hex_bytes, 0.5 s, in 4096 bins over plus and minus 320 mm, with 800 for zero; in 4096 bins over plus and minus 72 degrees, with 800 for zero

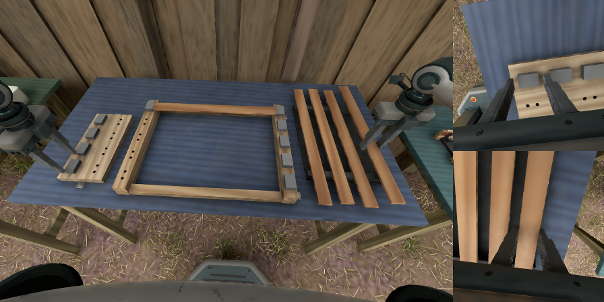R 482 529 407, 0 100 0, 100 0 -5, 38. L -501 518 341, 0 100 0, 6 0 100, 58. Base. Head 3 54. Camera 576, 0 81 59, 100 0 0

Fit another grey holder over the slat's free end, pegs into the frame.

7555A577680E807622FFF7FF7FC85F8027FD802F1F800800800800800
